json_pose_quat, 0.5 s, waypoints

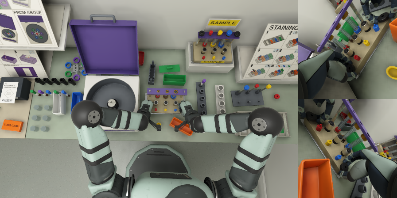R 424 -84 42, 0 1 -100, 97 23 1, 23, tips 12 21 104, 20 57 105, 6 58 105, -8 36 47. L 422 89 42, 0 -1 -100, -98 19 0, 23, tips 12 -20 104, 21 -55 105, 5 -56 105, -9 -36 47. Base. Camera 228 81 1036, 25 1 -97, 4 -100 0
{"right": {"position": [0.424, -0.084, 0.042], "rotation": [0.002, -0.622, -0.783, -0.005], "gripper": 0.023, "thumb": [0.012, 0.021, 0.104], "index": [0.020, 0.057, 0.105], "middle": [0.006, 0.058, 0.105], "ring": [-0.008, 0.036, 0.047]}, "left": {"position": [0.422, 0.089, 0.042], "rotation": [0.004, 0.636, -0.772, 0.001], "gripper": 0.023, "thumb": [0.012, -0.020, 0.104], "index": [0.021, -0.055, 0.105], "middle": [0.005, -0.056, 0.105], "ring": [-0.009, -0.036, 0.047]}, "base": [0.000, 0.000, 0.000]}

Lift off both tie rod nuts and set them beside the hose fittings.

{"right": {"position": [0.425, -0.084, 0.042], "gripper": 0.030, "thumb": [0.012, 0.017, 0.104], "index": [0.020, 0.061, 0.105], "middle": [0.006, 0.061, 0.105]}, "left": {"position": [0.422, 0.089, 0.041], "rotation": [0.004, 0.637, -0.771, 0.000], "gripper": 0.047, "thumb": [0.012, -0.012, 0.105], "index": [0.020, -0.074, 0.104], "middle": [0.005, -0.069, 0.105], "ring": [-0.008, -0.034, 0.054]}}
